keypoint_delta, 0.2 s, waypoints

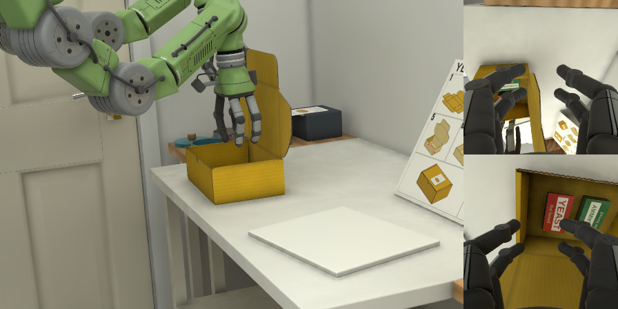R -7 339 1599, 5 100 0, -43 2 90, 50, tips 19 -33 146, 18 32 146, -18 32 146, -18 -32 146. L -16 249 1894, 26 96 -11, 92 -21 32, 39, tips 19 28 146, 18 -27 146, -18 -27 146, -18 28 146. Base. Camera 467, -2 23 97, 100 7 0

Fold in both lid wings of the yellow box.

R507475419542492525510502483t500504501i500496501m500496501r500503501 L500499498504500502496502499t500500500i500500500m500499500r500499500 B500500500
